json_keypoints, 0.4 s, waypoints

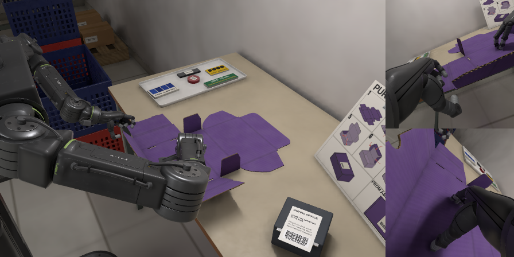R 463 -49 10, 2 2 -100, 29 96 3, 81, tips 12 -15 101, 17 88 105, 3 90 103, -11 92 101, -24 90 85. L 361 188 29, 34 -35 -88, -94 -12 -32, 28, tips 13 -11 91, 13 -68 91, 5 -37 63, -8 -34 56, -17 -33 50. Base. Camera 126 -819 802, 35 72 -60, 89 -46 -3
{"right": {"points": [460.9, -51.9, 130.4, 449.0, -97.1, 9.0, 477.9, -0.8, 12.0], "thumb": [12.2, -14.9, 101.5], "index": [17.3, 88.1, 104.5], "middle": [2.8, 90.0, 102.6], "ring": [-10.5, 91.6, 101.2], "little": [-23.8, 89.7, 84.6]}, "left": {"points": [319.9, 229.7, 134.3, 337.8, 185.4, 21.5, 383.3, 191.0, 36.9], "thumb": [12.8, -11.3, 90.6], "index": [13.0, -67.6, 91.3], "middle": [5.4, -37.0, 62.8], "ring": [-8.3, -33.8, 55.7], "little": [-17.3, -32.6, 49.9]}, "base": [0.0, 0.0, 0.000]}

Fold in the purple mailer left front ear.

{"right": {"points": [460.8, -51.6, 114.4, 447.1, -95.6, -6.4, 474.8, -3.6, -4.8], "thumb": [12.2, -1.1, 105.4], "index": [17.2, 85.1, 105.2], "middle": [3.8, 87.8, 104.6], "ring": [-10.6, 92.1, 100.9]}, "left": {"points": [311.9, 221.3, 135.4, 330.0, 174.9, 23.5, 376.4, 182.1, 38.9], "thumb": [12.7, -11.4, 90.5], "index": [12.6, -67.8, 91.3], "middle": [5.4, -37.0, 62.9], "ring": [-8.6, -33.9, 55.3], "little": [-17.2, -32.7, 50.4]}, "base": [-0.1, 0.0, -0.001]}
